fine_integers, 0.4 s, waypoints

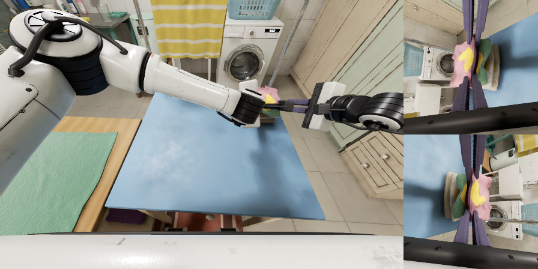R 547 -302 894, 77 27 -58, 63 -17 76, 8. L 558 -196 895, 74 -39 -55, -64 -15 -75, 8. Base. Head 0 52. Camera 145 0 1228, 61 0 -79, 0 -100 0
54749,-30182,89401,17965,17260,11748,791,55757,-19564,89497,-17496,18315,-12949,779,0,0,0,12,9093

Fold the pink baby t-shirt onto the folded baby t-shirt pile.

55028,-30317,89678,17957,17251,11753,2091,56024,-19463,89770,-17500,18306,-12954,2079,0,-3,-3,11,9088
